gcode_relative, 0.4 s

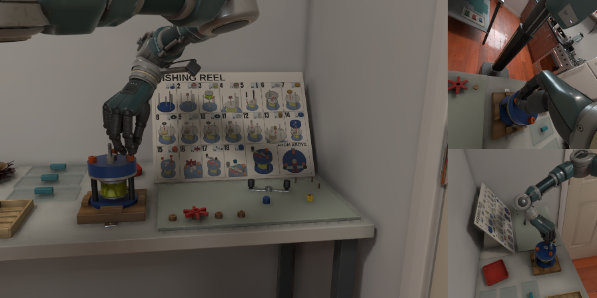R 486 -253 139, -3 8 -100, -85 52 7, 0, tips 15 37 124, 19 50 124, 4 56 126, -10 40 66, -21 39 59. Base. Camera -369 -321 361, 96 -14 -26, -14 -99 1

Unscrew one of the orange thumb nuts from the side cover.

G91 G1 X2.2 Y-0.2 Z0.2 A-0.4 B-4.0 C49.8 S0.0
M100 (thumb) 0.8 1.3 0.2
